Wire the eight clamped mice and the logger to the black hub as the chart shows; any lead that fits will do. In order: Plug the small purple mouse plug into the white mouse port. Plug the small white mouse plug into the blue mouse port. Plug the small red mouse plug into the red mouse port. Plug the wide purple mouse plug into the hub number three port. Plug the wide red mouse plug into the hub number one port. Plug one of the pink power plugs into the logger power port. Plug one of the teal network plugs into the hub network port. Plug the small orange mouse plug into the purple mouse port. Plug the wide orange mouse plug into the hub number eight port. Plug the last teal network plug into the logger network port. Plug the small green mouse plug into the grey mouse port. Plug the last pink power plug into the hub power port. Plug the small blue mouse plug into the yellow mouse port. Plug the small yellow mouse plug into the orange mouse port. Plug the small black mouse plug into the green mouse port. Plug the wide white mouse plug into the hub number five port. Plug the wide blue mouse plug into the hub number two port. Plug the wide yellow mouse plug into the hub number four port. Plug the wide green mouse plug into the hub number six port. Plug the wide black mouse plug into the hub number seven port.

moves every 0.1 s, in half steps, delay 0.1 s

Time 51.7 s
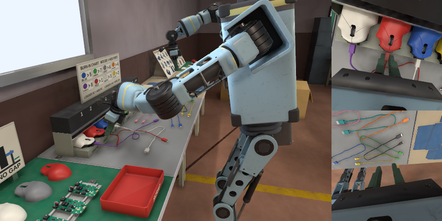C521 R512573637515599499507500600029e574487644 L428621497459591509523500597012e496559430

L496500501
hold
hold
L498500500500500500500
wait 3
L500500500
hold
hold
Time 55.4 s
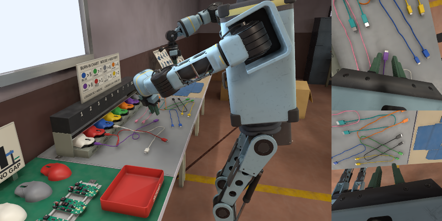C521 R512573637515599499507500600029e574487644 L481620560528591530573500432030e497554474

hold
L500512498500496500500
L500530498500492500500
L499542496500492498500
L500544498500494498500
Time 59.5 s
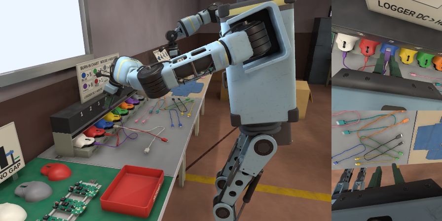C521 R512573637515599498507500600029e574487644 L424596517459591510524500597016e487546447

L483502504
L486506503
L483506504
L473502507
L475500506
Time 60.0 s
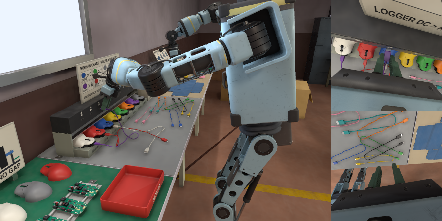C521 R512573637515599499507500600029e574487644 L420597518460591510524500597016e487545451

L488500503
L496500501
hold
hold
hold
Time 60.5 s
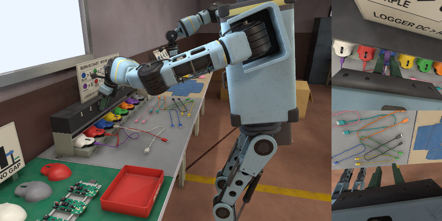C521 R512573637515599499507500600029e574487644 L419597519460591510524500597016e487545451

L498500500500500500500
hold
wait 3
L500500500
hold
hold
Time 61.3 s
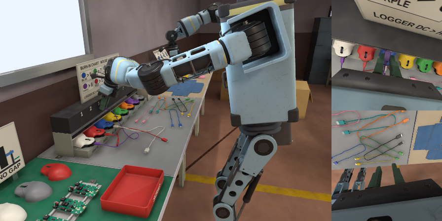C521 R512573637515599498507500600029e574487644 L419597519460591510524500597016e487545451

hold
L500500500500500500514
hold
hold
hold
L504494499
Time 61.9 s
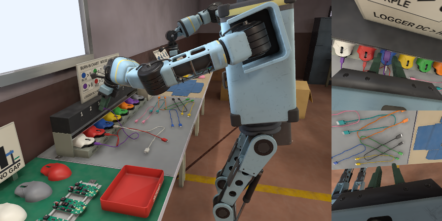C521 R512573637515599498507500600029e574487644 L419597519460591510524500597030e487545451

L514472497500502502500
L532454488500506498500
L563456472496514491500
L591472459494522483500
L605486451492528477500
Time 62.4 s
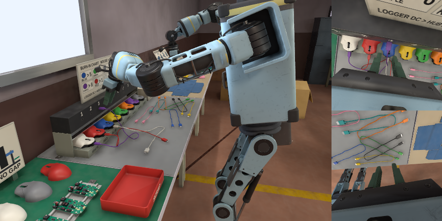C521 R512573637515599498507501600029e574487644 L432588513466593511533501594030e487544439

L609492448490530476500e509496428
L609494448488530476500
L609494448488530476500
L609496448486530477500
L609496448484530477500
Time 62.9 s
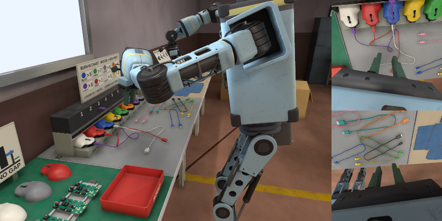C521 R512573637515599498507501600029e574487644 L460586499488599508558501582030e490544422

L607494448484530479500
L599494452485528481500e510490465
L581496461485522483500e504478474
L557498471489516488500e498476484
L530500486e498484490
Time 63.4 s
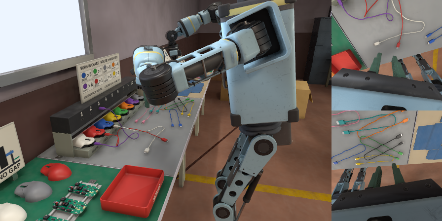C521 R512573637515599498507500600029e574487644 L483584488502600497574501567030e492540414

hold
L500498500500500498500
hold
L500500500
L500502502500506500500
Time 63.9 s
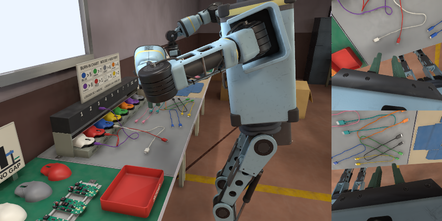C521 R512573637515599498507500600029e574487644 L484585488503600496575500566030e492540414

L503508503502524501500
L504516507507544504500
L506522509510564506500
L509526510512576505500
L509528512513582503500
